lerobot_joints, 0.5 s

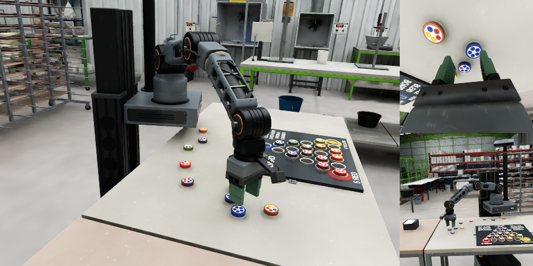R joints 64 70 50 1 60 -21, 336 -553 55, 1 0 -100, -68 -73 -1, 52. Torso joints 544. Base. Camera 253 -1229 464, -5 94 -35, 100 7 4
{"j1.pos": 63.6, "j2.pos": 70.4, "j3.pos": 49.5, "j4.pos": 0.6, "j5.pos": 59.7, "j6.pos": -20.9, "grip.pos": 55, "t1.pos": 543.9, "forward.pos": 0.0, "left.pos": 0.0, "turn_left.pos": 0.0}

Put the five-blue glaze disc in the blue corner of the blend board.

{"j1.pos": 65.0, "j2.pos": 73.9, "j3.pos": 45.0, "j4.pos": 0.3, "j5.pos": 61.0, "j6.pos": -21.1, "grip.pos": 55, "t1.pos": 543.9, "forward.pos": 0.1, "left.pos": 0.0, "turn_left.pos": 0.0}
